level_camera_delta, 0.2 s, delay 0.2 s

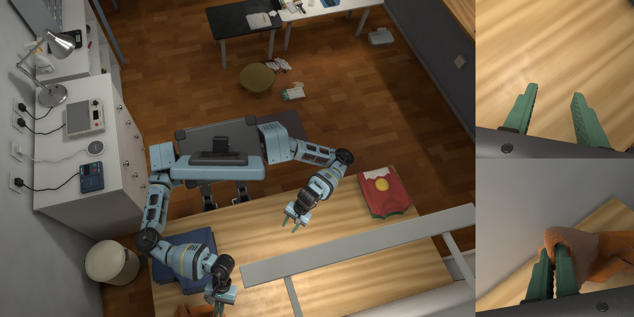R -77 1323 1, -9 71 -70, -98 6 20, 5. L 228 1456 357, -29 87 -41, -81 1 59, 41. Base. Camera 2414, 0 90 44, 100 1 0

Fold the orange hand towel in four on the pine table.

R527435525492473504501 L500500500 B500500500
